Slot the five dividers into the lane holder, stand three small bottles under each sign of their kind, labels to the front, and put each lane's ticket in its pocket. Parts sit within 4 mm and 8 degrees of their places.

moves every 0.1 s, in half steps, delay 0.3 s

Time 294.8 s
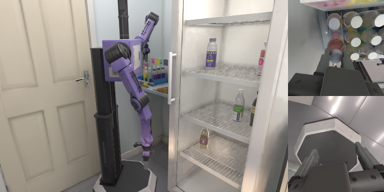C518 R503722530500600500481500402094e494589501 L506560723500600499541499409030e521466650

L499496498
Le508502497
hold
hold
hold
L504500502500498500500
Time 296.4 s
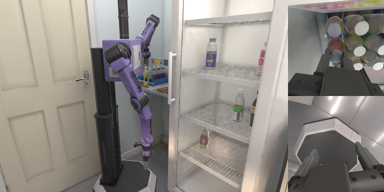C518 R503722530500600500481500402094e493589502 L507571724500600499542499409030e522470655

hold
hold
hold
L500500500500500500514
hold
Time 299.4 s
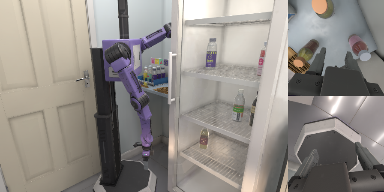C518 R503722530500600500481500402094e493588502 L609569676499600500600501493050e551489618

L530498497
hold
hold
hold
L501500502
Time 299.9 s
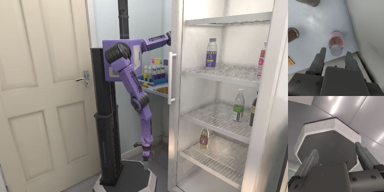C518 R503722530500600500481500402094e494589501 L627570674499600500599501510050e556504631

L501508502
L500522500
L499534498
L500538497
L502530499
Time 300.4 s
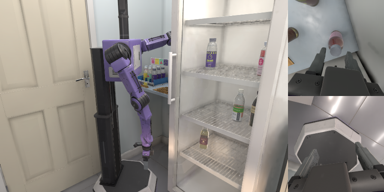C518 R503722530500600500481500402094e494589501 L627570674500600500599500510050e556504631

L502516499
L500504500500500500460
L497500500500500500460
L497500500500500500460
L500500500500500500490
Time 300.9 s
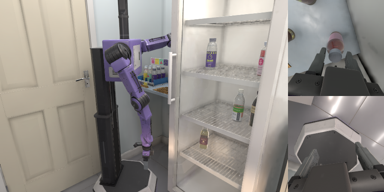C518 R503722530500600500481500402094e494589501 L627577674500600500599500510050e557507631

L500486500500500500490
L500462500500500500490
L500422500
L499384498
L498360497
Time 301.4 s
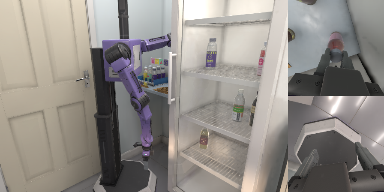C518 R503722530500600500481500402094e494589501 L627576674500600500599500510029e557507631

L499356498
L488376501500502500500e484464515
L470410507500506500500
L440444510500514500500
L406466515500520500500
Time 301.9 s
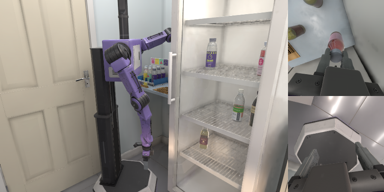C518 R503722530500600500481500402094e494589501 L627549673500600500600500510029e553497634

L376478517500524500500
L357484522500528500500e446420428
L349486525501530502500e445432436
L347488526501532502500e445442449
L349488525500532503500e444446462
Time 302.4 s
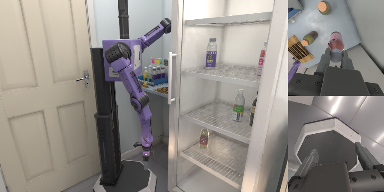C518 R503722530500600500481500402094e493588502 L609538677501600500600499496029e546480624

L347488526500532503500e444454472
L348488531500532503500e447458482
L350488537501532502500e448462494
L352488543501534502500e449464505
L354488549501534502500e450468517
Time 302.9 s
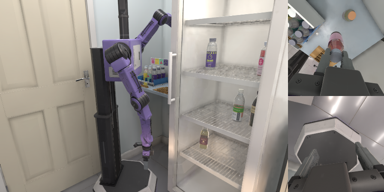C518 R503722530500600500481500402094e493588502 L574536683501600500596499472029e533466612

L356490555500532503500e453472530
L359490558500532503500e467480537
L361490561501532502500e485490541
L361488564501532502500e496498545
L361488564501532502500e502504556
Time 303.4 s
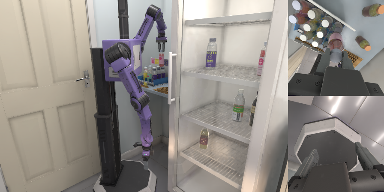C518 R503722530500600500481500402094e494589502 L543534692501600500587500450029e521458614

L361488564501532502500e496504565
L368494561501530502500e499506568
L390508550501524502500e505512566
L422530536501518502500e516520558
L457560519e522522546
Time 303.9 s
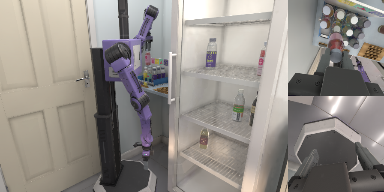C518 R503722530500600500481500402094e494589501 L508532708501600500569499428029e518457625

L486582508
L498596501
L501596502
L498582501
L498560501e510518527
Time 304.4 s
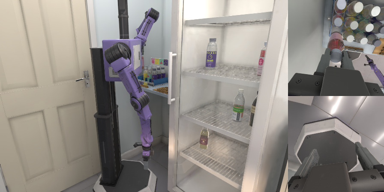C518 R503722530500600500481500402094e493588502 L495542713501600500562499421029e520460638

L500532500e508512514
hold
hold
hold
hold
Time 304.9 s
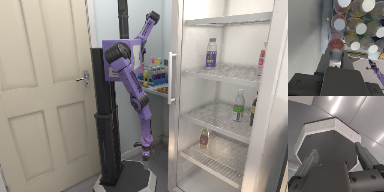C518 R503722530500600500481500402094e494589502 L495559714501600500562500421029e522464645

L500498503
L501502504
L504516505
L504530502
L504546502499500498500
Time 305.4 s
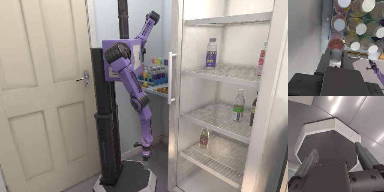C518 R503722530500600500481500402094e494589501 L495559714500600500562500421029e522464645

L504554502
L504552502
L503544500
L502530499
L499520498
